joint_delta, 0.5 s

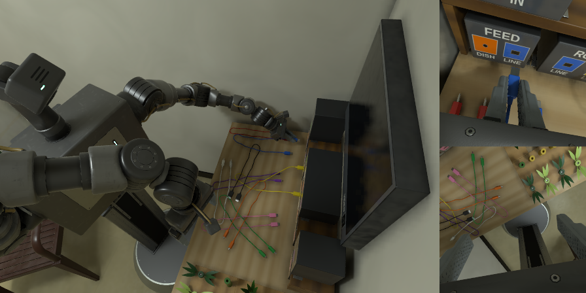R joints 147 -11 -131 96 -28 49 -155, 454 35 467, 0 0 -100, 0 -100 0, 110. L joints -16 47 16 82 -24 -19 -126, 458 681 65, 73 23 -64, 30 -96 0, 14. Torso joints 856. Base. Camera 692 -75 1084, -42 43 -80, 82 55 -13

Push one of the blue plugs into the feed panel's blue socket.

R499499499498500501499500 L571503454423499526476486 B500500500
